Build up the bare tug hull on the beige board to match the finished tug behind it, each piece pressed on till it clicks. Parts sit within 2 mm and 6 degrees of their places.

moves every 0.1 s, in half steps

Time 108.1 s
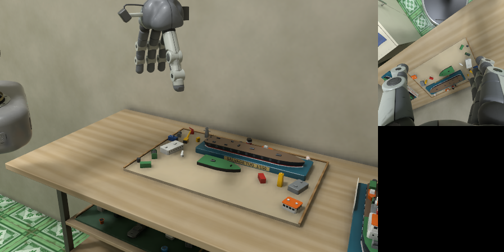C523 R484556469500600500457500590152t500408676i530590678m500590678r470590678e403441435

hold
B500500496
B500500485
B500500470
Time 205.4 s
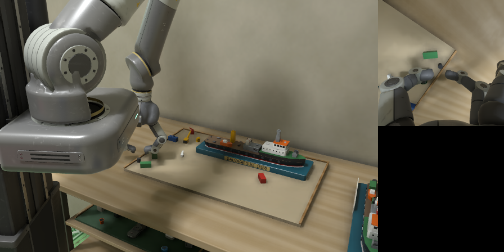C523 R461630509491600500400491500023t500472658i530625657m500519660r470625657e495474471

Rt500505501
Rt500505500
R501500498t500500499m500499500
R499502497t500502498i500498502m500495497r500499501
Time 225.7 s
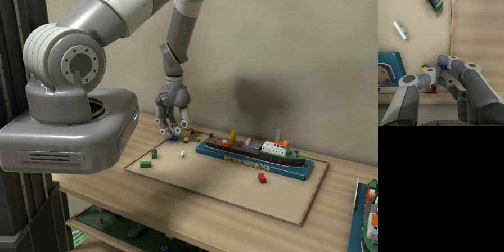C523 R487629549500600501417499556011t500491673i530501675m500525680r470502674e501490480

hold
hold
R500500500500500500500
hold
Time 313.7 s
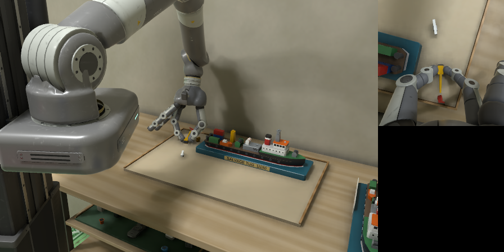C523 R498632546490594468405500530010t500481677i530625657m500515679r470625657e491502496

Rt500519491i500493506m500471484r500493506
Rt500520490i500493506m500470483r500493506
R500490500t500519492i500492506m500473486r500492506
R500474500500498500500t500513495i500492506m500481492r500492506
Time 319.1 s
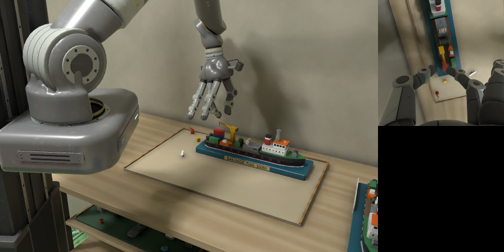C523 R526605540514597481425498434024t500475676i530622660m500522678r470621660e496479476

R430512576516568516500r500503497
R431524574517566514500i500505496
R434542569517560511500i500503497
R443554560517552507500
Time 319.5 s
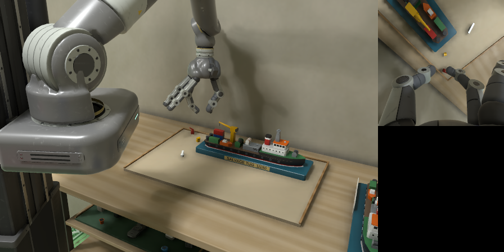C523 R512609555498599489404495473024t500475676i530624658m500522678r470624658e496487483

R457558543516540506500
R472556527512526503500i500503497
R486548514507514500500
R493538507504506501500
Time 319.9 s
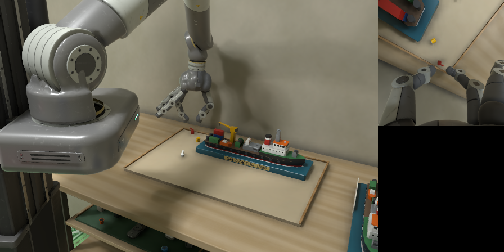C523 R503621564493600498400493499024t500475676i530622659m500522678r470624657e496493487

R496526502
R500516500
R501508498
R500504500500502500500
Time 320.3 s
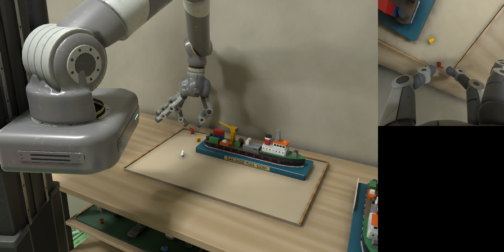C523 R503626564493600500400493501024t500475676i530622659m500522678r470624657e497495488

hold
hold
hold
R500516500
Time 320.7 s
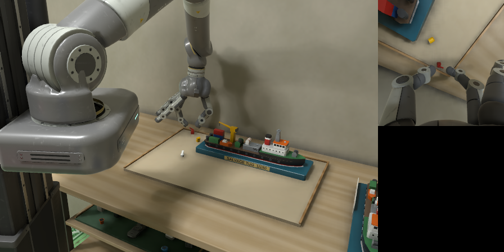C523 R503627564493600500400493502024t500475676i530622659m500522678r470624657e496496488

R500530500503500499500
R498528499
R499514497
R500504500
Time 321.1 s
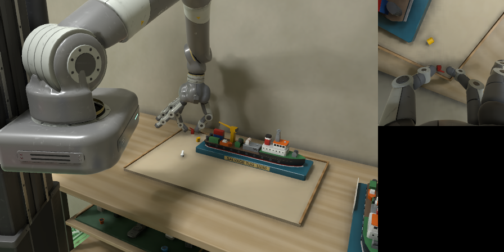C523 R503632564493600501400493502024t500476676i530622659m500522678r470624657e497498489

R500502500
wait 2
Rt500503500i500503498m500496500
Rt500504500
Rm500496500
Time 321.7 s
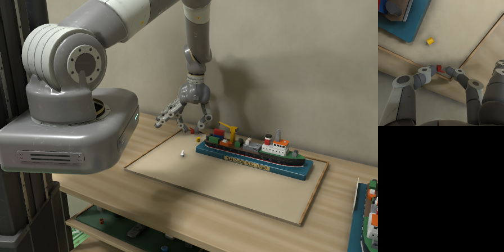C523 R503632564493600501400493502019t500477676i530623658m500520678r470624657e497498489

Ri500500499m500497499r500499501
Rt500502500i500501499m500498500r500501500
Ri500500501m500497499r500499501
Ri500501500m500500501r500500499
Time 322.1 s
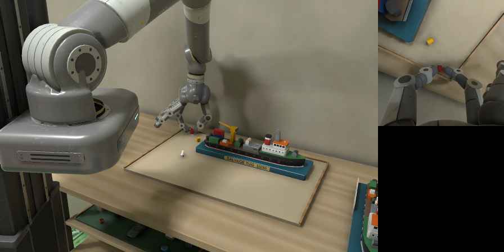C523 R503632564493600501400493502014t500480675i530625656m500517677r470625657e497499489

Rt500502499i500498501m500497499r500499501
Rt500499500i500499500m500501500r500502498
Rt500500501
R500498500500496500500t500499501m500501501r500503497
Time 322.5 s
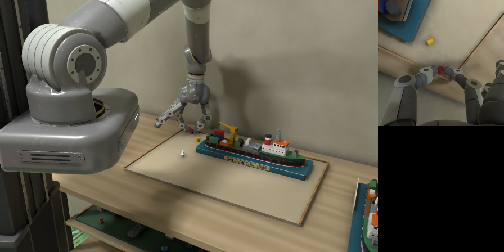C523 R503632564493600501400493502013t500480675i530623657m500517677r470622659e497499489

R498496499500486500500r500504496
R498496496500472500500r500504496
R494498494500452500500
R494500494498438499500r500504496
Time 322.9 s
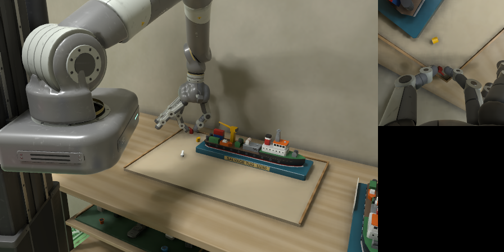C523 R502631564493600500401493485014t500480676i530624657m500517678r470622660e498499489

R493500493498434499500
R494502494500438500500
R496502495500458500500
R499502497500480500500
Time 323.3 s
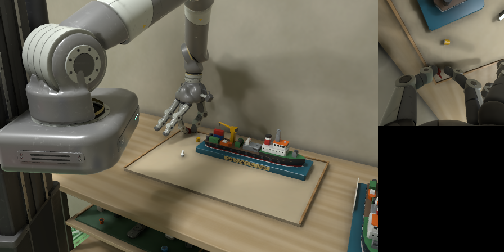C523 R501632562495600496420494440014t500480676i530624657m500517678r470622660e500500488

R498502499500492500500
hold
hold
hold
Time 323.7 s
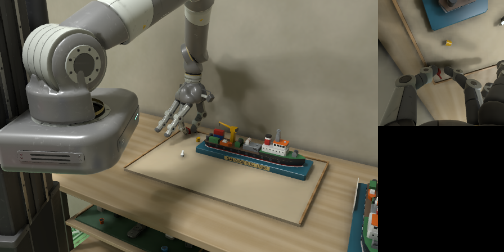C523 R501632562495600496423493437014t500480676i530624657m500517678r470622660e500501488

hold
Rt500497500m500504500
hold
Rt500497500
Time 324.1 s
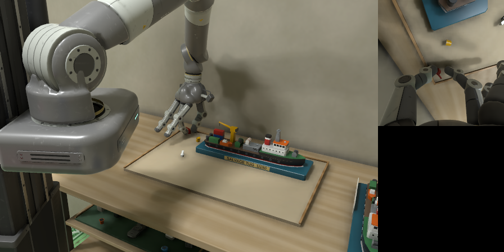C523 R501632562495600496423493437018t500478676i530624657m500519678r470622660e500501488

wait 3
R500498500
hold
R500494500
R498478499
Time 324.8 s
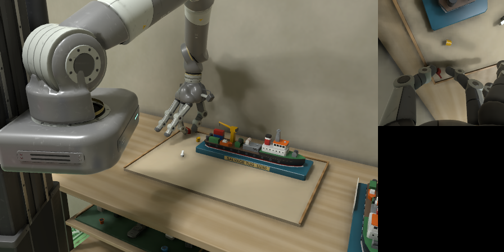C523 R501631562495600496423494437021t500477676i530624657m500521678r470622660e500500488

R498462499500506500500
R501466498501540498500e484468494
R503480499502576497500e477468499
R500490500501592498500e476474503
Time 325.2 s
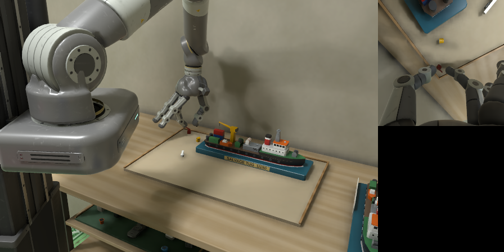C523 R501625562495600499407495463021t500477676i530624657m500521678r470622660e497494487

R502496501499596497500
R500500500501596496500
R500502500501596496500
R502500501499584497500
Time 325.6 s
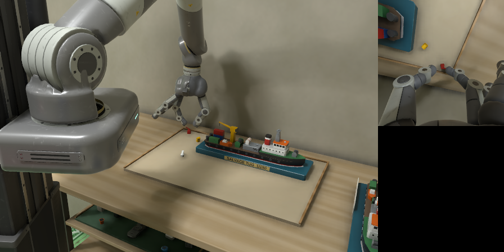C523 R501625563498600501407498537021t500477676i530624657m500521678r470622660e490489489

R502504501498568499500
R500506500498552499500
R500506500498538499500
R501504498499526497500
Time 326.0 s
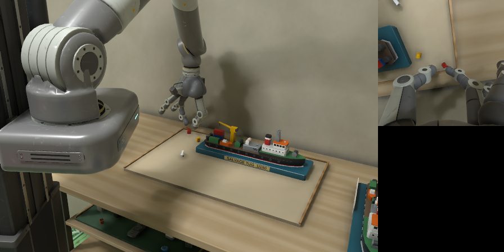C523 R501626563499600501429499570021t500477676i530624657m500521678r470622660e486489492

R498504499498516499500
R500504500500508500500
hold
hold
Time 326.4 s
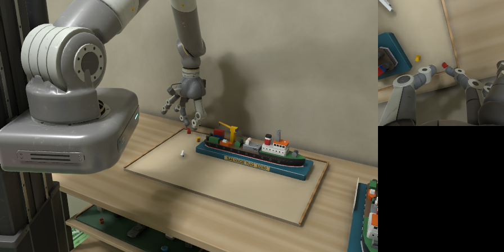C523 R502627563500600500437500578021t500477676i530624657m500521678r470622660e485490493

hold
hold
hold
R497480493t500502499m500498499r500503497
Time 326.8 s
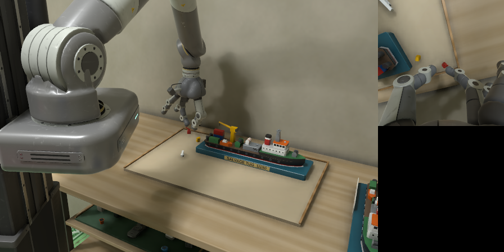C523 R501626563500600500437500577021t500477676i530624657m500521678r470622660e485489493

R490458483500502500500t500505499i500499501m500493498r500501499
R473442458500510500500t500502500i500501500m500498500r500503497
R460442437500522500500t500504499i500499501m500495499r500502498
R463456444500554500500t500501500i500501500m500500501r500504496
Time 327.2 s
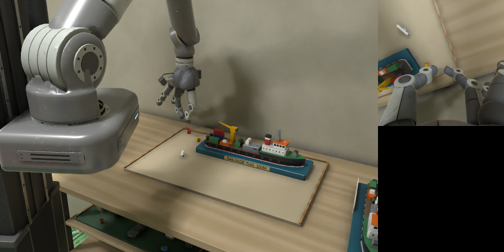C523 R495614553501600502448499586013t500480675i530624657m500517677r470620661e480477485

R474476463497586501500t500502499i500498502m500497499r500504497
R483488482497600501500t500499501i500501499m500502501r500505496
R491492492499602502500t500500501m500501501
R496494495499602502500e458496513
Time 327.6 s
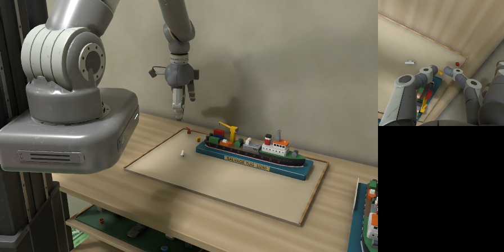C523 R492612549500600500523500597014t500480676i530624657m500517678r470623658e471471484

R500496500500602500500
R500498507500602500500r500502498
R502500511500602500500
R507502512500600500500
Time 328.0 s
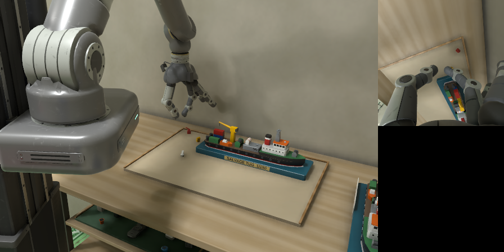C523 R493611551500600500586500552014t500480676i530625656m500517678r470623659e462472488

R509500516500600500500
R509502518500600500500
R510504521501600498500
R512504522501602498500
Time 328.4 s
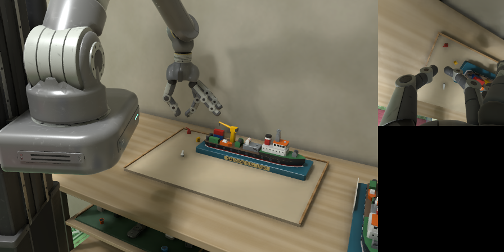C523 R495612555500600499597500475013t500481676i530625656m500517678r470623659e455476493

R512506522500602500500
R513508523500600500500e464536532
R515510527501600498500
R514512529501600498500
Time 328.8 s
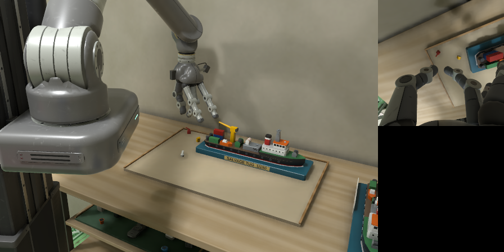C523 R498613560500600499559500419013t500481676i530625656m500517678r470623659e448484500

R514516526501594498500
R513526521501574498500
R507536514501552498500
R506542506501528498500
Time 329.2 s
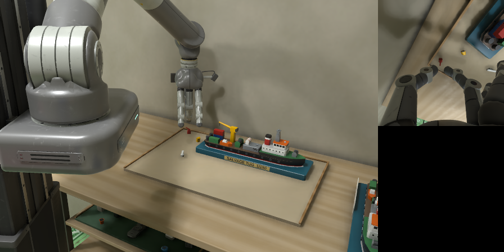C523 R500620565500600499501499400013t500481676i530625656m500517678r470623659e444494506

R502540501
R498530499
R501518498
R501508498
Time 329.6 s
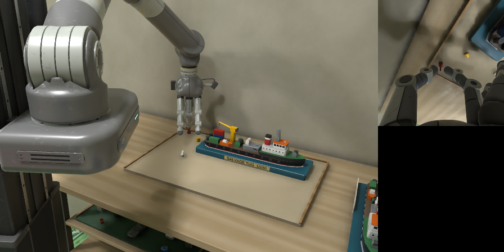C523 R500626565501600500500500400013t500481676i530625656m500517678r470623659e445498508

R500504500
hold
hold
hold
R501516498501502503500
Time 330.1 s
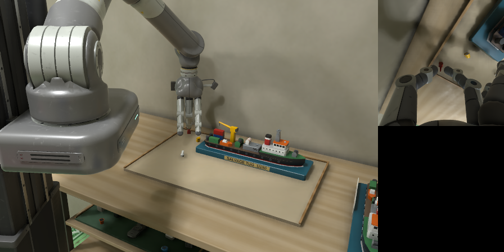C523 R500627565501600500500500400013t500481676i530625656m500517678r470623659e445498508

R503530499
R503526499
R498514499
hold
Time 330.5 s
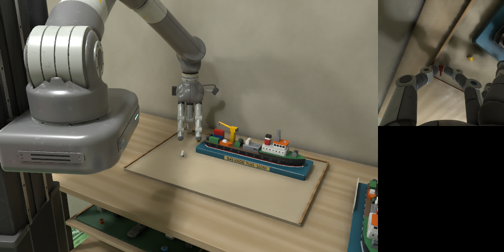C523 R501631565499600500499500400013t500481676i530625656m500517678r470623659e447501509

R499504497t500499500
hold
hold
Rt500504500m500495500r500502498
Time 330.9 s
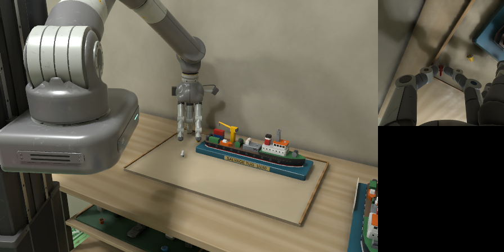C523 R501632565500600500499500400013t500481676i530625656m500517678r470623659e447501509

Rm500494500
hold
Rt500505500m500494500
Rt500506500m500494500
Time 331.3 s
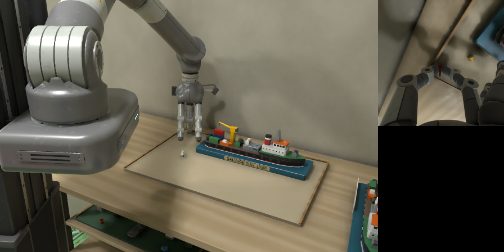C523 R501631566500600501500501400006t500483676i530625656m500512679r470622659e447501509

Rt500502499m500498499
Rt500508496i500497503m500489494r500501499
Rt500515493i500493506m500478488r500497502
R501502496t500520490i500493506m500472484r500493505
R501482498t500519491i500492506m500474486r500492506
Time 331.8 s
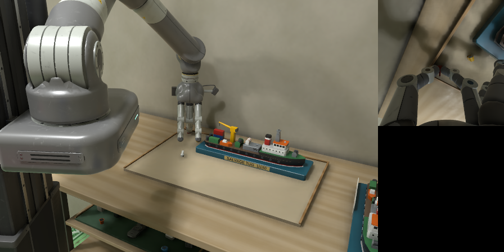C523 R501632565499600500499500400001t500484675i530620661m500509677r470616664e447501509

R503456495i500492506m500474486r500495504
R514428486500504500500i500492506r500498501
R530414470500508500500i500492505
R551418450500514500500i500492505r500499500
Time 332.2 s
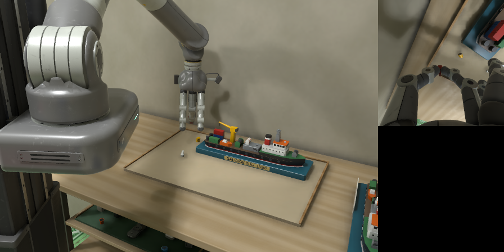C523 R504618562500600501496501400001t500485675i530611668m500509677r470609670e446492505

R567430436499518502500i500492505r500495503
R575446428499522502500i500492505r500493504
R581462422500524500500i500492505r500493504
R583474419500522500500i500493504
